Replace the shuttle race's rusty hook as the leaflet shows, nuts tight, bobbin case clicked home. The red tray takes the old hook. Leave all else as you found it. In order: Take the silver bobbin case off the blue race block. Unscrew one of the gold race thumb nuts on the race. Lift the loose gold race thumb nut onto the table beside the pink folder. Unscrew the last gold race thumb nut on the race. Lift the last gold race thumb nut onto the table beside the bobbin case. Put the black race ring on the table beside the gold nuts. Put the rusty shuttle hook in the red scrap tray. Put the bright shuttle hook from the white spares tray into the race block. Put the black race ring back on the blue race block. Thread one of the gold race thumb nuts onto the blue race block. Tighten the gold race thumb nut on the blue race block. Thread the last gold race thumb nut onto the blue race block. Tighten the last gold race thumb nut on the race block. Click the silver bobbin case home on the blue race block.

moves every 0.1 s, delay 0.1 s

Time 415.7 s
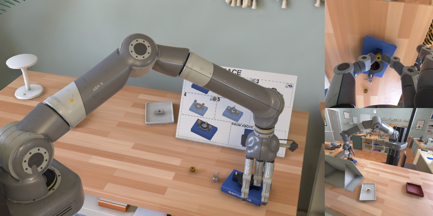C532 R570731508500600500478500402012t500481675i530596676m500516678r470595676e489626505

R503502502500448501500
R503502502500449501500
R503502502500449500500
R503502501500449500500
R503502501499449500500
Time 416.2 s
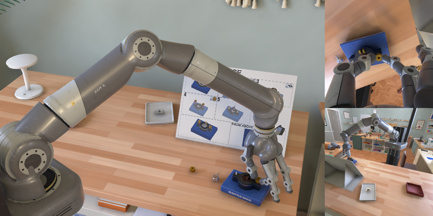C532 R570731508500600500570500429012t500481675i530595676m500516678r470594677e492619496

R503502501499449500500
R502502501500449501500
R503502501500449501500
R503502501500449501500t500516493m500471486
R502502501500449500500e480475508
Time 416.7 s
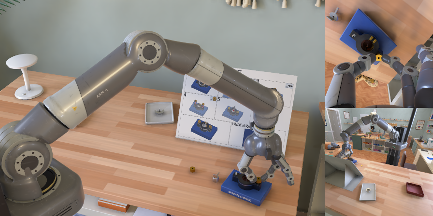C532 R570731508500600500598500520012t500481675i530595676m500516678r470594677e495615487

R502502501500449500500
R502502501499449500500
R503502501499448501500
R503502501500448501500
R503502501500449501500
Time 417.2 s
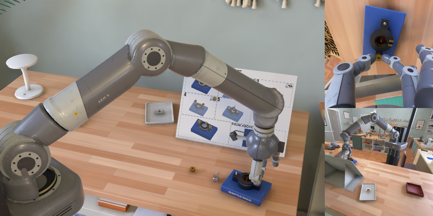C532 R570731508500600500536500593012t500481675i530595676m500516678r470594677e498613479

R502502501500449500500
R503502501500449500500
R503502501500449500500
R503502501500449501500
R503502501499449501500
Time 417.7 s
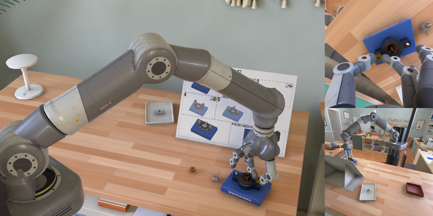C532 R570731508500600500442500581012t500481675i530595676m500516678r470594677e501613469

R503501501500449500500t500510496m500482492
R503499501500449500500t500502499m500497499
R503498501500457500500t500499500m500501500
R504498501500478501500t500498500m500502500
R503500501500495501500t500496500m500503500
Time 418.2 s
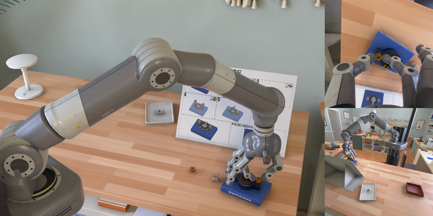C532 R570730508500600500400500507015t500480675i530595676m500518678r470594677e503613462

R503502502500500500500m500503500
Rt500498500i500508496m500504500r500509496
R503501501t500498501i500516491m500503500r500517491
R503501501500509501500i500517490r500518489
R503502501500529501500i500516490m500502500r500515490
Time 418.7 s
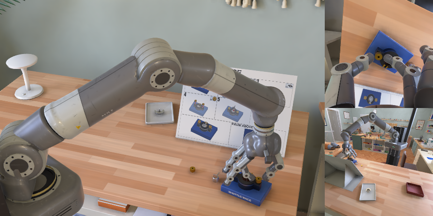C532 R570730508500600500400500507023t500476675i530606670m500522678r470606671e503613461

R503503501500545500500t500499500i500512491m500501500r500514490
R503502501499550500500i500510492r500511491
R504501501499551500500i500507494
R504501501500551500500
R503502501500551500500r500502498e473477537
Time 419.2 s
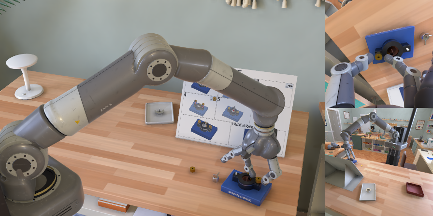C532 R570730508500600500442500581025t500475676i530623658m500523678r470623658e502612467

R503502500500551500500i500501499
R503501501500551500500
R503501501500551501500
R503502501500551501500i500501500
R503503501499551500500
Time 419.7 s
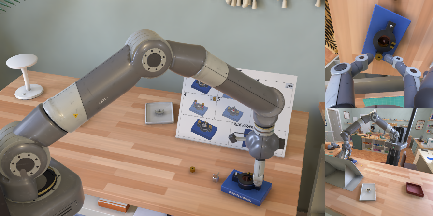C532 R570730508500600500537500593025t500475676i530624657m500523678r470624657e499612476

R503502501499551500500
R503501501500551500500
R503502501500550500500
R503503501500550500500
R504502501500551500500
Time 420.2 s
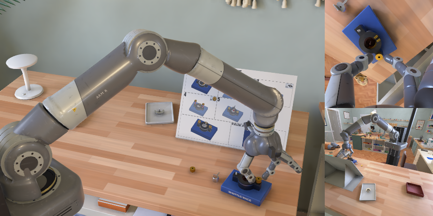C532 R570730508500600500598500520025t500475676i530625657m500523678r470625657e496614485

R503502501500551501500e467487540
R503502501500551501500
R504502501499551500500
R504502501499551500500
R503502501500550500500
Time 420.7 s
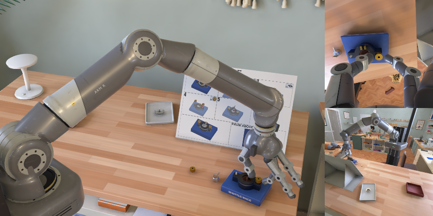C532 R570730508500600500570500429025t500475676i530625657m500523678r470625657e492618494

R503502501500550500500
R503502501499551500500
R503502501499551500500
R504502502500551500500
R504503501500551500500
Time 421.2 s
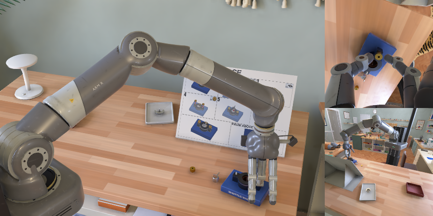C532 R570730508500600500479500402025t500475676i530625657m500523678r470625657e489623503

R504504501499551500500
R503504501499550500500e461503540
R503505501500550500500e461505540
R503505501500551500500
R504504501500551500500
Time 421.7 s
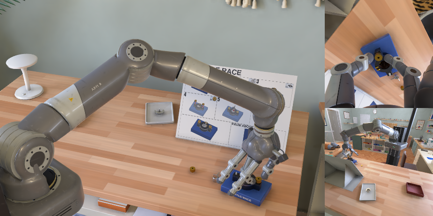C532 R570731508500600500407500464025t500475676i530625657m500523678r470625657e487633510

R504503501500551500500t500504500m500495500
R503502501500551500500
R503502501499542500500t500504500m500495500
R503503501499522501500t500501500m500499500
Rt500504499i500499501m500492497r500498502
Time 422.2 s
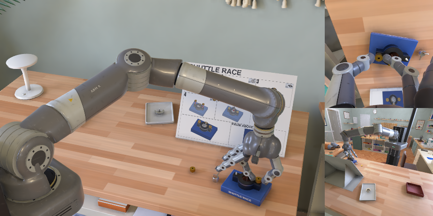C532 R570731508500600500413500549018t500478676i530625657m500519678r470625657e484641515

R503503500500500500500t500509497i500495504m500484494r500495505
Rt500514495i500492507m500478491r500493506
Ri500493506m500480491r500492506
R503502500500491500500t500514495i500492506m500480492r500492506
R503502500500471501500t500513495i500491506m500481492r500492506
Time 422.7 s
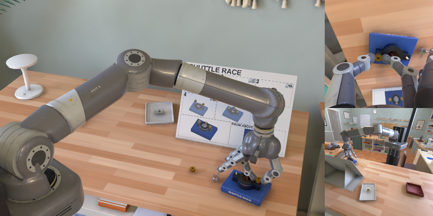C532 R570731508500600500413500549014t500479675i530618663m500517677r470616664e484642516

R503502500499455501500i500492505r500492505
R503502501500449500500t500512496i500492505m500482493r500492505
R503502501500449500500t500511496i500492505r500492505
R503502501500449500500i500492505m500483493r500492505e470471516
R503502501500448500500i500493504r500492505
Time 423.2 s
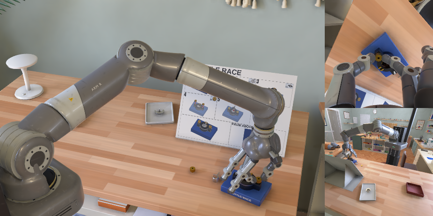C532 R570731508500600500406500465014t500479675i530604672m500517678r470605672e486634511

R504502501499448500500r500494503
R504502501499449500500r500497501
R503502501500449501500i500498501m500484493
R503502501500449501500r500498501
R504502502500449500500
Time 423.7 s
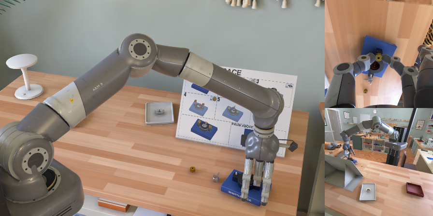C532 R570731508500600500479500402014t500479675i530599675m500517678r470597675e489626504

R503502502500449500500
R503502502500449500500i500499500m500482493r500498500
R503502501500449501500
R503502501500449501500
R503502502500449500500i500498501e477473509
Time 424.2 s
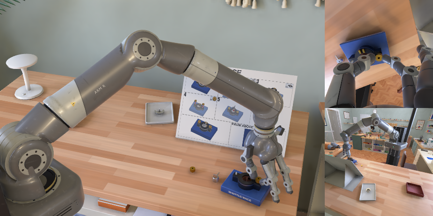C532 R570731508500600500570500429014t500480675i530597675m500517678r470594676e492619496

R503502502500449500500
R503502502499449500500
R503502501500449501500
R503502501500449501500
R503502502500449501500
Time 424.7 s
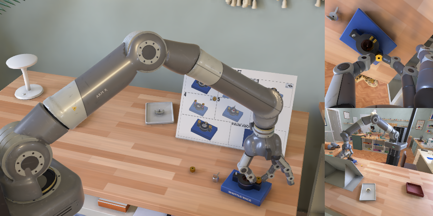C532 R570731508500600500598500520014t500480675i530595676m500517678r470594676e495615487

R503502501499449500500
R503502501500449500500
R502502501500449501500
R503502501499449501500
R503502501499449500500
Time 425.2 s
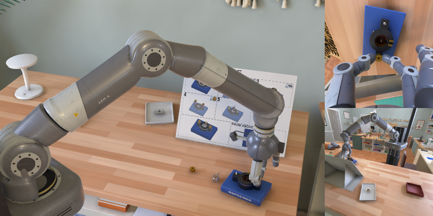C532 R570731508500600500537500593014t500480675i530595676m500517678r470594676e498613478

R502502501500449500500
R502502501500449501500t500510496i500499500m500483493
R503502501500449501500
R503502501499449501500
R503502501499449500500
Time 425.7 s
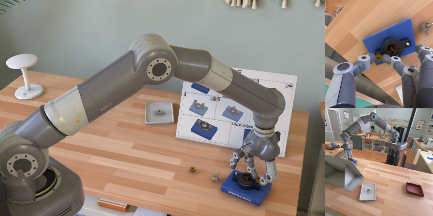C532 R570731508500600500442500582014t500480675i530594677m500517678r470594676e501613469

R503501501500449500500t500506498m500490497
R503499501500449501500t500501500m500498500e485477507
R503498501500457501500t500499500m500501500
R503499501500477500500t500498500m500502500
Rt500497499m500503499
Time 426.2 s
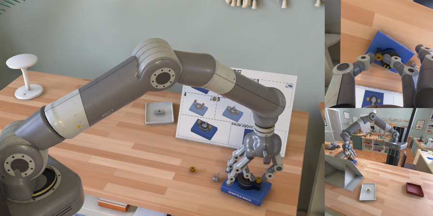C532 R570730508500600500400500507018t500478676i530594677m500519678r470594676e504614462

hold
Rt500498500i500507497m500503500r500507497
R504501501500508501500i500519490r500518490
R503501501500528501500i500523486m500502500r500520489
R503502501500545500500t500499500i500519487r500516490
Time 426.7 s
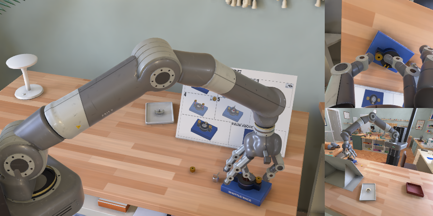C532 R570730508500600500401500516024t500475675i530607671m500522678r470606670e503613462

R503502501499551500500i500512490m500501500r500512491
R503501501499552500500i500508494r500509492
R504501501500552500500r500507494
R503502501500551500500i500503498
R503502501500551500500
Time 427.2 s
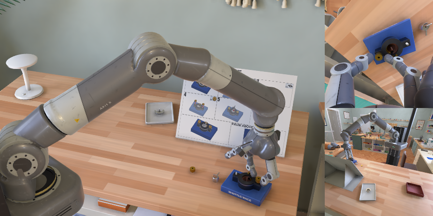C532 R570730508500600500459500591025t500475675i530624657m500523678r470623658e501612469

R503501502500551500500
R503501501500550501500
R503502501500550501500
R504502501499551500500
R503502501499551500500e469482540
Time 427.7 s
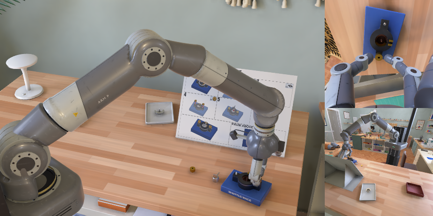C532 R570730508500600500554500584025t500475675i530624658m500523678r470624657e498612477

R502502501500551500500
R503502501500551500500
R504502500500551500500
R503502501500550501500
R503502501500550501500
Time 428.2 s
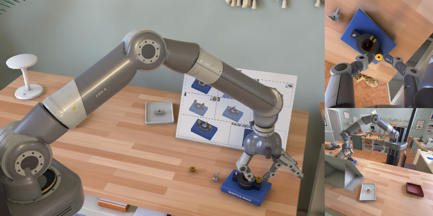C532 R570730508500600500600500500025t500475675i530624658m500523678r470624657e495614487

R504502501499551500500
R503502501499551500500
R503502502500551500500
R503502501500551500500e464491540
R503502500499550500500
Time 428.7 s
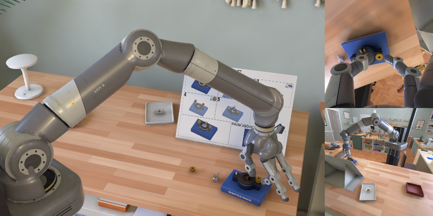C532 R570730508500600500555500416025t500475675i530624658m500523678r470624657e492618495

R504502502499550500500
R503503501500551500500
R504502501500551500500
R504502501500551500500
R503503501499551500500
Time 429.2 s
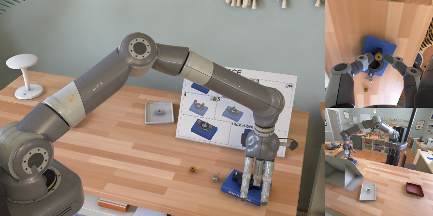C532 R570730508500600500460500408025t500475675i530624658m500523678r470624657e489625504

R503505501499551500500
R503506501500550500500
R504505501500550500500e463506538
R504503501500551500500e461508539
R503502502500551500500t500504500m500496500
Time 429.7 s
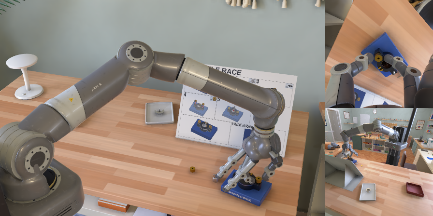C532 R570731508500600500401500484025t500475675i530624658m500523678r470624657e486634511

R503502501500551500500
R503503500499542501500m500495500
R503503501499522501500t500504500m500496500
R503503502500506500500t500501500m500498499
Rt500505498i500498501m500491496r500497503
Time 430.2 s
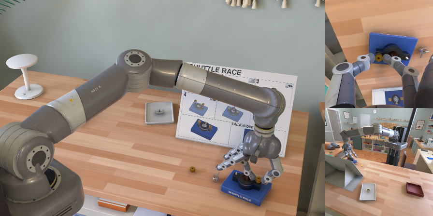C532 R570731508500600500414500551017t500479676i530624658m500518678r470624657e485642516

Rt500510496i500495505m500484493r500494505
Rt500513495i500492507m500480492r500492506
R503502500500498500500i500492506r500492506
R503501500500482500500t500513495i500492506r500492506
R503502501499461501500i500492505r500492505
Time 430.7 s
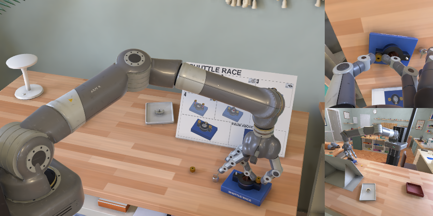C532 R570731508501600500412500547013t500480675i530614666m500516677r470615664e484642516

R503502501499451501500i500493505r500492505
R503502501500449500500i500494504r500492505
R503502501500448500500i500495503r500493504
R503501501500448500500i500499500r500493504
R503502501500449500500i500499500r500493504
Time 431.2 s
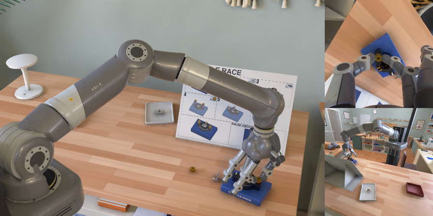C532 R570731508500600500411500455013t500480675i530604673m500516677r470603671e486633511

R503502501499449500500i500497501r500494503
R503502501499449501500i500495503r500494503e473472513
R503502502500449501500i500495503
R503501502500449500500
R503501502500449500500
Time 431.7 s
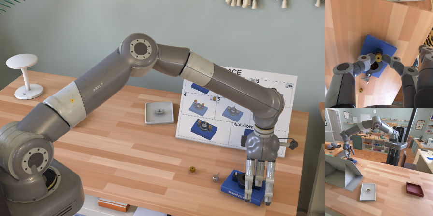C532 R570731508500600500488500401013t500480675i530600675m500516677r470595676e489625504

R503502502500449501500
R503502501500449501500
R503501501500448500500
R503502502500449500500
R503502502500449501500
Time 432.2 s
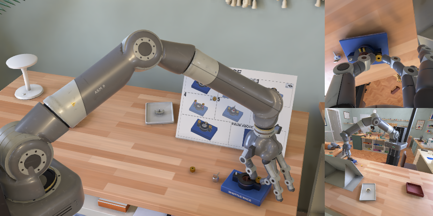C532 R570731508501600500577499436013t500480675i530599675m500516677r470595676e492618495

R503502501500449501500
R502502501500449500500
R502501501500449500500
R503502501500449501500e480476508
R503502501499449501500
